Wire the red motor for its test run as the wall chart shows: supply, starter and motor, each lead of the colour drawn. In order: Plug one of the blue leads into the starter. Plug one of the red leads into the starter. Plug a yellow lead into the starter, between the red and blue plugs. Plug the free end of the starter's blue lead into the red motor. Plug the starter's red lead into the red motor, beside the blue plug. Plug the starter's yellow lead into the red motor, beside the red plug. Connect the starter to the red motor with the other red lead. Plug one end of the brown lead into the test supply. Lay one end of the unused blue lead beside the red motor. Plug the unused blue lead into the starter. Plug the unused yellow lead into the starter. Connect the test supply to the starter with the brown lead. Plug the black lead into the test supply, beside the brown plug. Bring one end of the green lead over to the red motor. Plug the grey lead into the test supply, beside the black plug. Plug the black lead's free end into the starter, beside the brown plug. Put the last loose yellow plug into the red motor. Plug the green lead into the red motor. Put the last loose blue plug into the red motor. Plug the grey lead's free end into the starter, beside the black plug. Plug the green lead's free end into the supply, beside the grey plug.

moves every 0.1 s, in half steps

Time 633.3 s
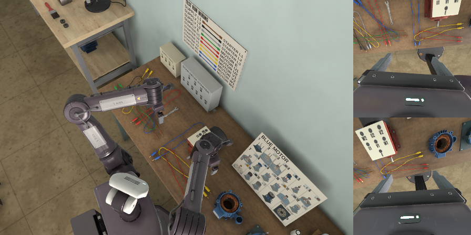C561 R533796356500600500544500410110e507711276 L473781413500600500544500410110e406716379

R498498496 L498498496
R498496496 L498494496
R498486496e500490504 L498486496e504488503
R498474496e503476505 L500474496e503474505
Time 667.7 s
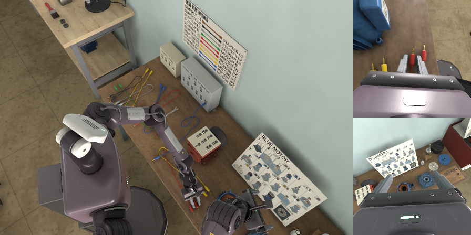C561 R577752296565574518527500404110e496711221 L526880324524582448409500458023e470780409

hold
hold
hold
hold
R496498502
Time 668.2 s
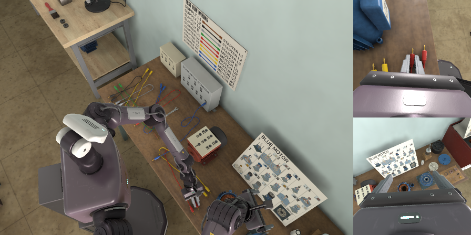C561 R577752296565574518527500404110e496711221 L526880324524582448409500458012e470780409

L496492502
L496482502
L498468505500496500500
L497460508501492502500
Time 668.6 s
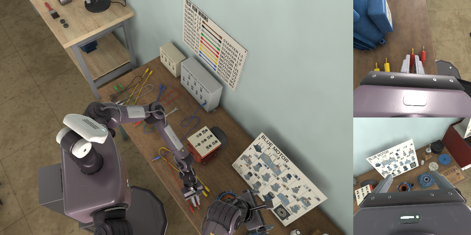C561 R578752296565574518527500404110e496711221 L526875325525582448410500456012e470778411

L496460511506480504500
L496464511510466506500
L497472513512452505500e496500502
L496478511513444505500
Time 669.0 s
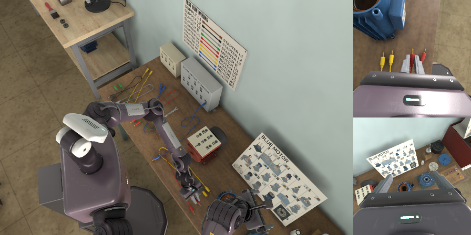C561 R577752297565574518527500404110e496711220 L526868327535586464427501431012e468777415

L498480510512438501500
L497480513509436496500
L498480514507436492500
L496478515504438489500e488528475
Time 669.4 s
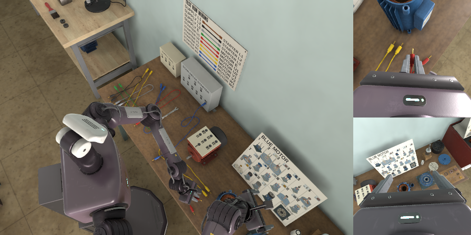C561 R577752296565574518527500404110e496711220 L526864330549587490468507405012e465783411

L494472525503442487500e488522484
L492464538500446487500
L487450560499454489500
L483438579497462495500
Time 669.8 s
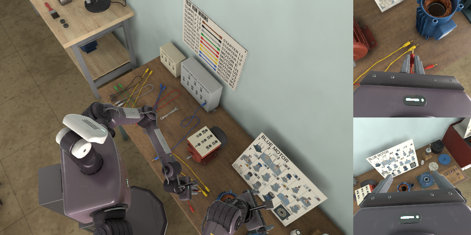C561 R578752296565574518527500404110e496711221 L524856338556582509503508400012e459787412

L481430592496468497500
L480426599497472499500
L480422604497472499500
L480422605497472499500
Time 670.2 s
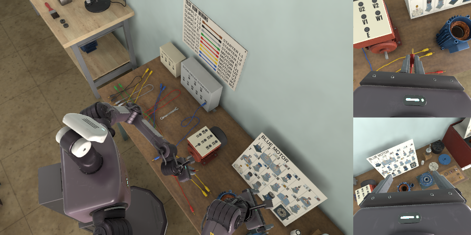C561 R577752297565574518527500404110e496711221 L520837362553582520529504404012e439794420

L480422605497472499500
L480422605499472498500e412542452
L480424605498472496500e429536441
L481428607498474496500e445528438
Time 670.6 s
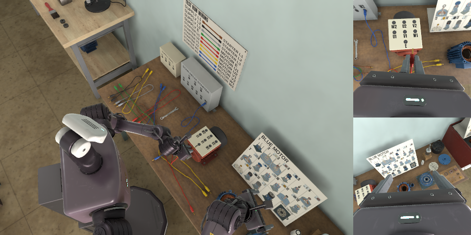C561 R577752296565574518527500404110e496711220 L516820385549582528549501413012e418803410

L483442611501478497500e461518448
L486462612501482497500e475512459
L492490611501488497500
L497514606501494497500
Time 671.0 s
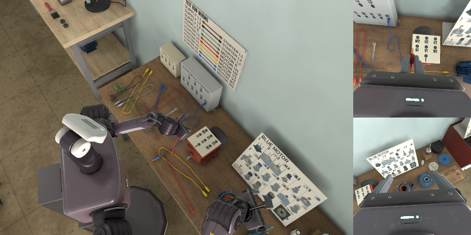C561 R577752296565574518527500404110e496711221 L514814407547582534559500419012e410807400

L499532603
L499544598500500500500
L499550594
L501550593
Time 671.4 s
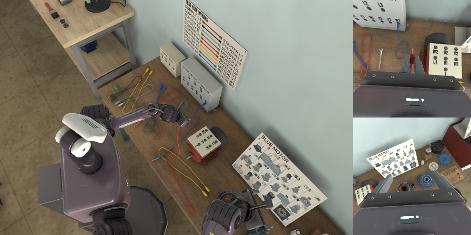C561 R577752297565574518527500404110e496711221 L514824429546582534560500420012e406805404

L501550593e489478554
L500550591
L500548591
L500548591
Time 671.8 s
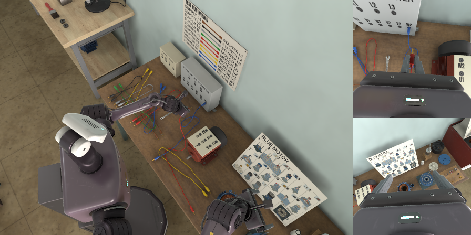C561 R577752297565574518527500404110e496711221 L515836452546582534560500420012e404800414

L501550589
L501550589
L502550586
L502550581
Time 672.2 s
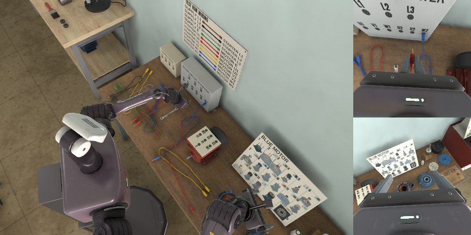C561 R577752297565574518527500404110e496711221 L515847470546582534560500420012e407797421

L506550571
L508550561
L510548548
L510540538
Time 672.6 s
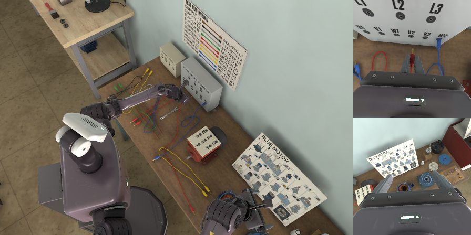C561 R577752297565574518527500404110e496711221 L517859486546582534560500420012e414795425

L508528525
L504516513
L502506504
hold
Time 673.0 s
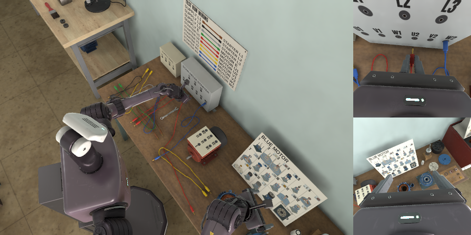C561 R577752297565574518527500404110e496711220 L518863489547582534560500420012e418794426

L498498496
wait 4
L498498496
hold
hold
hold
